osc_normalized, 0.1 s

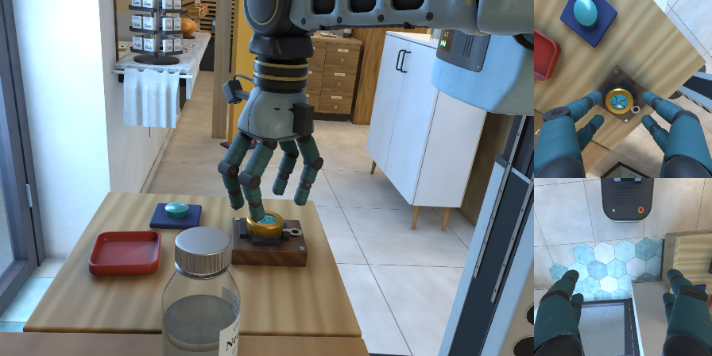R 410 -39 183, 0 0 -100, 0 100 0, 112, tips 19 -66 131, 19 66 131, -19 66 131, -19 -66 131. L 423 285 71, -1 -1 -100, -73 -68 1, 51, tips 19 32 131, 19 -35 131, -19 -35 131, -19 35 131. Base. Camera 441 776 299, -2 -92 -38, -100 -1 8

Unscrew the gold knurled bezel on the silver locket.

[0.000, 0.000, 0.000, 0.000, 0.000, 0.000, -1.00, 0.000, 0.000, 0.000, 0.000, 0.000, 0.000, 0.000, 0.000, 0.000, 0.000, 0.000, 0.000, 0.000, 0.000, 0.000, 0.000, 0.000, 0.000, 0.30, 0.000, -0.044, -0.012, 0.000, 0.053, -0.012, 0.000, 0.053, -0.012, 0.000, -0.058, -0.012, 0.000, 0.000, 0.000]
